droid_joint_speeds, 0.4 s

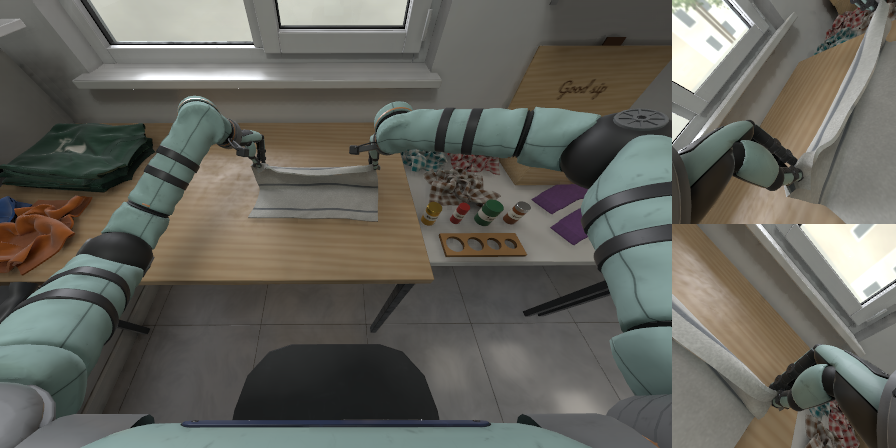R joints 92 44 -88 85 74 -70 96, 625 -104 966, 5 0 -100, 100 -2 5, 0, tips 6 31 105, 19 38 104, 4 46 107. L joints 53 36 -19 80 72 -88 29, 637 213 965, 4 -1 -100, -92 39 -4, 1, tips 15 -27 105, 19 -42 106, 3 -40 105. Torso joints 264. Base. Head 0 49. Camera 125 0 1381, 58 0 -82, 0 -100 0

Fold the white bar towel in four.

[0.00, 0.12, -0.11, 0.46, -0.07, -0.17, 0.44, 1.00, 0.000, 0.000, 0.000, 0.000, 0.000, 0.000, 0.000, 0.000, 0.000, -0.29, 0.13, 0.01, 0.45, 0.08, -0.13, 0.19, 1.00, 0.000, 0.000, 0.000, 0.000, 0.000, 0.000, 0.000, 0.000, 0.000, 0.000, 0.000, 0.000, 0.000, 0.00, 0.00]
